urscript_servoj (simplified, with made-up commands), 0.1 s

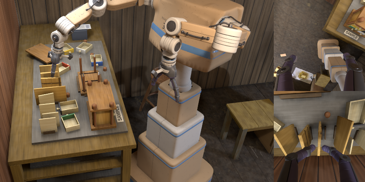R joints 89 23 -127 35 -56 18 56, 565 -438 152, 21 -14 -97, 55 84 0, 17, tips 0 -19 145, 0 15 145. L joints 115 26 -100 110 -84 21 -97, 360 196 322, 0 0 -100, 0 -100 0, 126, tips 0 75 146, 0 -74 147. Torso joints 652. Base. Camera 1243 956 1205, -54 -58 -61, -75 66 4
right: servoj([1.5510, 0.3983, -2.2234, 0.6057, -0.9711, 0.3067, 0.9743])
right: rq_move(222)
right: set_thumb([0.000, -0.019, 0.145])
right: set_index([0.000, 0.015, 0.145])
left: servoj([2.0044, 0.4609, -1.7409, 1.9228, -1.4611, 0.3674, -1.6919])
left: rq_move(0)
left: set_thumb([0.000, 0.075, 0.146])
left: set_index([0.000, -0.074, 0.147])
set_torso([0.652])
set_base([0.000, 0.000, 0.0000])

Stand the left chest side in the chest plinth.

right: servoj([1.5327, 0.3828, -2.2300, 0.5743, -0.9547, 0.3168, 0.9748])
right: rq_move(202)
right: set_thumb([0.000, -0.022, 0.146])
right: set_index([0.000, 0.021, 0.146])
left: servoj([2.0040, 0.4605, -1.7415, 1.9212, -1.4611, 0.3675, -1.6931])
set_base([0.000, 0.000, 0.0003])
